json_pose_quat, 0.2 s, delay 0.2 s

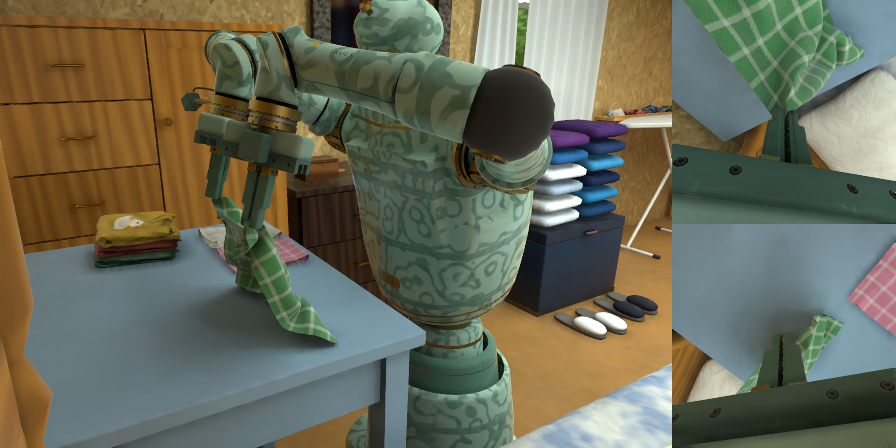R 519 -11 1014, 27 -1 -96, -68 -71 -18, 2. L 524 174 1014, 28 1 -96, -60 78 -17, 3. Base. Camera 748 785 1204, -48 -83 -30, -86 50 -1
{"right": {"position": [0.519, -0.011, 1.014], "rotation": [0.047, -0.916, 0.376, -0.130], "gripper": 0.002}, "left": {"position": [0.524, 0.174, 1.014], "rotation": [0.133, -0.327, 0.935, -0.044], "gripper": 0.003}, "base": [0.000, 0.000, 0.000]}

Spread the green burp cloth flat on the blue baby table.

{"right": {"position": [0.554, -0.012, 0.980], "rotation": [0.044, -0.925, 0.355, -0.127], "gripper": 0.000}, "left": {"position": [0.558, 0.174, 0.980], "rotation": [0.132, -0.307, 0.942, -0.041], "gripper": 0.004}}
